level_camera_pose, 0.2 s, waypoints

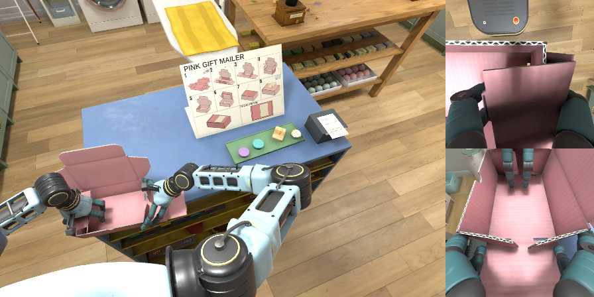R -247 801 302, -70 70 -14, -20 -1 98, 112, tips 18 -81 122, 19 90 117, -19 66 130, -19 -66 130. L -431 806 261, -1 100 0, -98 -1 -21, 61, tips 18 38 131, 19 -39 131, -19 -38 131, -19 39 131. Base. Camera 1627, 2 83 56, 100 -2 0
R438700325430570486480499598112t500500500i500500500m500500500r500500500 L392701315499600500402499479061t500500500i500500500m500500500r500500500 B500500500

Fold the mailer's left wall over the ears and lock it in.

R438700325430570486480500598112t500501501m500493503r499507502 L392705315499600500402500479060m500500501r500499500
